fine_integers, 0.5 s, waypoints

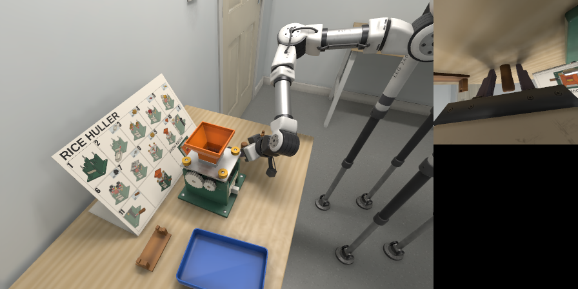R 728 31 17, 38 -60 -71, 84 54 0, 44. Base. Camera 841 610 614, -1 -72 -69, -100 4 -2
72792,3109,1707,11589,21148,-4790,4391,0,0,0

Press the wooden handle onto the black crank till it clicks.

72814,3128,1647,11612,21154,-4821,0,3,6,2
